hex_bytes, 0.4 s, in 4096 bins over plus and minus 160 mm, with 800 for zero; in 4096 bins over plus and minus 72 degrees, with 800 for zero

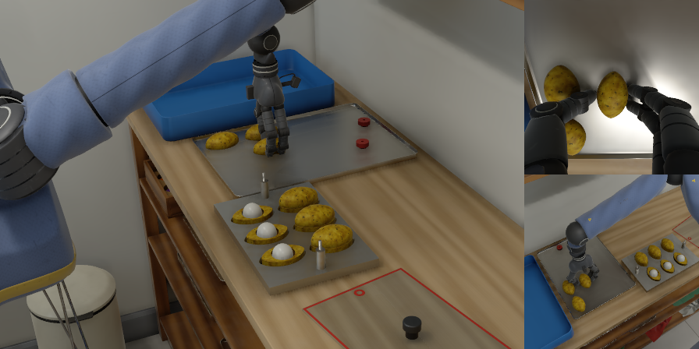R -37 931 1915, 0 100 0, 30 0 -95, 51, tips 0 -37 177, 15 36 178, -15 37 178. Base. Camera 958, -3 47 88, 100 6 0

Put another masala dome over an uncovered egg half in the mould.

7FB7FC7FA800800800C9B80083C7EB8007E27F28007EC800800800800
